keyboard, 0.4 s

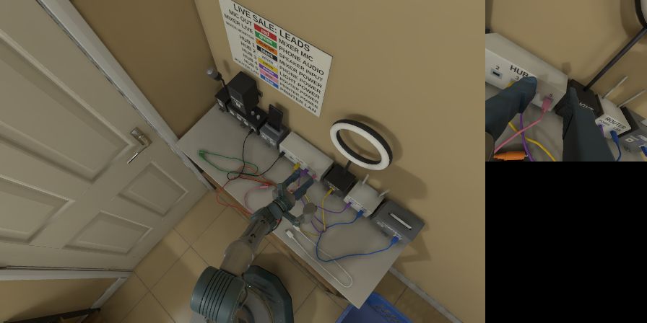R 110 1077 336, 72 27 64, 70 -29 -66, 47. Base. Camera 2046, -13 92 37, 99 14 0

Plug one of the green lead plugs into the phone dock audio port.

> a18 r19 s17 k11 q5 j3 z31
